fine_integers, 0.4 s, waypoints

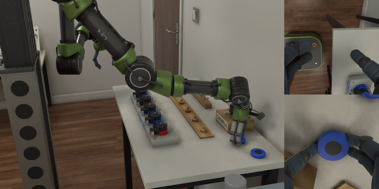R 682 -285 856, 0 0 -100, -70 -71 0, 45, tips 0 -30 145, 12 32 146, -12 32 146. L 247 448 973, 14 -1 -99, 99 -8 14, 61, tips 0 40 145, 12 -39 147, -12 -39 146. Base. Camera 108 -1292 1510, 18 91 -39, 98 -20 -3
68179,-28546,85634,29023,-11955,25,4479,0,-2973,14482,1151,3189,14616,-1151,3245,14609,24653,44770,97286,22311,20525,1460,6142,0,3979,14513,1151,-3878,14675,-1151,-3869,14640,0,0,0

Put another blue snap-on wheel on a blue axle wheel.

66682,-27576,91769,29566,-10541,6,3012,0,-2600,14441,1152,2815,14589,-1152,2874,14579,24647,44776,97285,22308,20525,1450,6156,0,4004,14514,1152,-3860,14672,-1152,-3902,14643,10,6,1
